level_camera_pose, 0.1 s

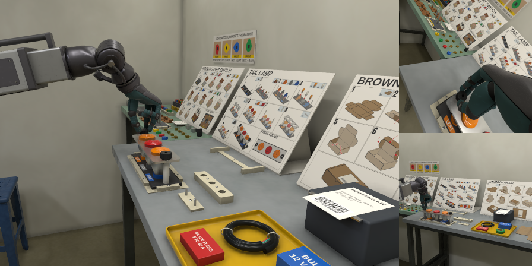R -159 192 863, 0 100 0, 65 0 76, 18, tips 14 30 121, 23 63 123, 6 63 123, -8 29 72, -17 31 63. Base. Camera 282, 1 23 97, 100 -3 0
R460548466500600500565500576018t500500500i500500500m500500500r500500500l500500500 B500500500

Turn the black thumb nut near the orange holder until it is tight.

R460548466500600500593500538003t502511497i499493499m500494498r500499496l501499496
